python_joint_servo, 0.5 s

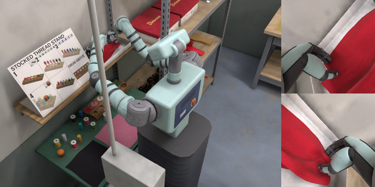R joints 61 13 11 75 49 -123 44, 624 -233 437, -1 0 -100, 100 2 -1, 31, tips 12 19 104, 18 63 105, 3 61 105. L joints 90 12 -55 50 77 -96 82, 616 -41 436, -2 0 -100, -100 0 2, 28, tips 13 -19 104, 17 -59 105, 3 -59 105. Torso joints 401. Base. Camera -525 885 1544, 45 -55 -71, -79 -62 -2
right.servo_j([1.069, 0.232, 0.196, 1.314, 0.861, -2.147, 0.775])
right.gripper.move(0.031)
right.move_thumb(0.012, 0.019, 0.104)
right.move_index(0.018, 0.063, 0.105)
right.move_middle(0.003, 0.061, 0.105)
left.servo_j([1.574, 0.212, -0.962, 0.880, 1.352, -1.677, 1.431])
left.gripper.move(0.028)
left.move_thumb(0.013, -0.019, 0.104)
left.move_index(0.017, -0.059, 0.105)
left.move_middle(0.003, -0.059, 0.105)
torso.move(0.401)
base.move(0.000, 0.000, 0.000)

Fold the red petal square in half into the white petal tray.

right.servo_j([1.068, 0.233, 0.194, 1.302, 0.860, -2.143, 0.773])
right.gripper.move(0.000)
right.move_thumb(0.016, 0.050, 0.094)
right.move_index(0.017, 0.040, 0.099)
right.move_middle(0.004, 0.047, 0.101)
left.servo_j([1.573, 0.208, -0.964, 0.870, 1.350, -1.670, 1.424])
left.gripper.move(0.006)
left.move_thumb(0.015, -0.040, 0.099)
left.move_index(0.017, -0.048, 0.102)
left.move_middle(0.004, -0.054, 0.104)
